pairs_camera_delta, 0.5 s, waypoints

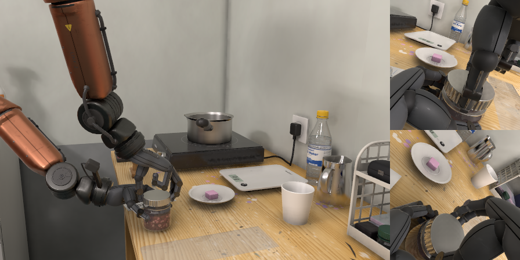R -82 140 721, -1 97 22, 98 -4 21, 52, tips 11 6 104, 20 71 105, 5 71 105, -8 36 47. L -83 176 730, 73 49 -47, -61 17 -78, 53, tips 13 -6 104, 18 -72 105, 4 -73 105, -10 -72 102. Camera 362, 1 -98 -21

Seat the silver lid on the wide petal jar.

R: position x=-1 y=+2 z=-1 rotation rx=-0.9 ry=+47.5 rz=+10.7 grip=-15 thumb thumb_x=+6 thumb_y=+38 thumb_z=-10 index index_x=-2 index_y=-18 index_z=-2 middle middle_x=+1 middle_y=-18 middle_z=-4 ring ring_x=+0 ring_y=+0 ring_z=+0 | L: position x=-1 y=+3 z=-1 rotation rx=+0.0 ry=+0.0 rz=+0.2 grip=-15 thumb thumb_x=-1 thumb_y=-37 thumb_z=-9 index index_x=-1 index_y=+19 index_z=-2 middle middle_x=+0 middle_y=+12 middle_z=-2 ring ring_x=+1 ring_y=+6 ring_z=+0
